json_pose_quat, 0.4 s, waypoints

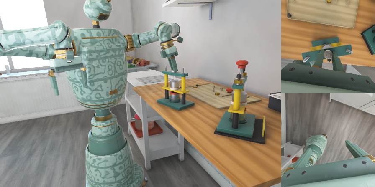R 326 -335 1081, 1 0 -100, 0 -100 0, 110. L 472 179 1084, 16 21 -97, 81 -58 0, 26. Base. Camera 1011 -642 1241, -67 68 -28, 73 68 -7
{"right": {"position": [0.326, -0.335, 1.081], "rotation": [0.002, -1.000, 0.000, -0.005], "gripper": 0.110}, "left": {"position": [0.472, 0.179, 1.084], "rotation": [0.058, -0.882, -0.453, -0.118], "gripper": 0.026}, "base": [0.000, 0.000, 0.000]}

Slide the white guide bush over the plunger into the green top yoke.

{"right": {"position": [0.326, -0.335, 1.080]}, "left": {"position": [0.473, 0.179, 1.081], "rotation": [0.058, -0.882, -0.453, -0.117], "gripper": 0.019}}
